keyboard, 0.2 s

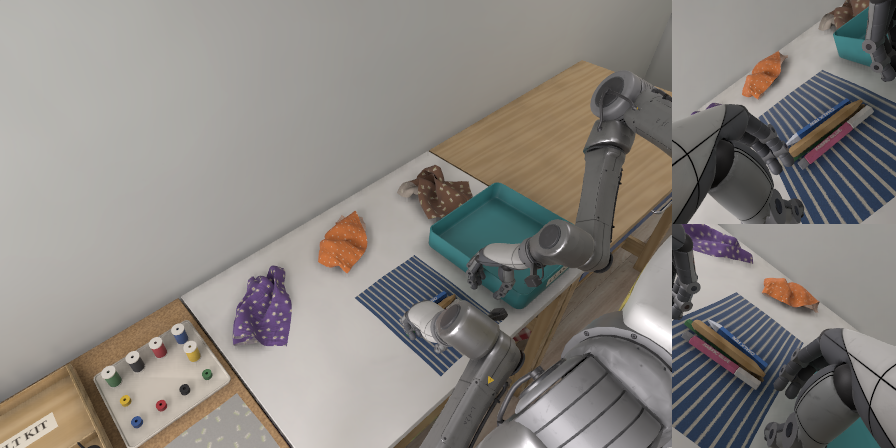R 297 907 700, -5 100 -5, -72 -1 69, 35, tips 14 25 134, 25 76 135, 7 76 135, -11 78 131. L 155 920 583, 7 100 5, 53 1 -85, 36, tips 14 -25 134, 25 -77 135, 7 -77 135, -11 -77 131. Base. Camera 1783, -4 70 71, 100 5 0

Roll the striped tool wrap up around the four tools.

R> a6 f11 s14 e1 L> d5 f4 s2 x1
